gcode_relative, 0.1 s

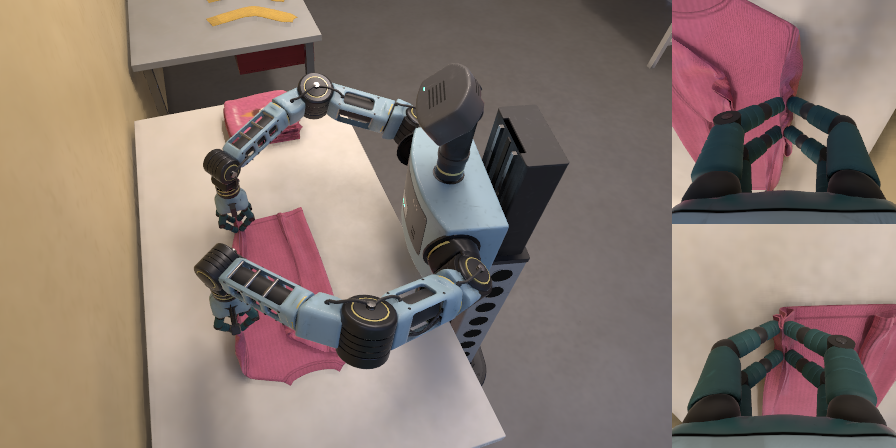R 565 -126 43, 0 0 -100, -98 -20 0, 1, tips 19 -11 129, 19 6 127, -19 8 128, -19 -8 128. L 541 202 103, 0 -1 -100, 98 20 0, 0, tips 19 10 129, 19 -6 127, -19 -7 128, -19 8 128. Base. Camera 366 703 1057, -5 -62 -78, -100 9 0

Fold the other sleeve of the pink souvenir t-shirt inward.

T1 G91 G1 X-3.6 Y-0.5 Z1.3 A0.0 B0.0 C0.0 S0.0
T2 G91 G1 X-9.6 Y-1.8 Z5.2
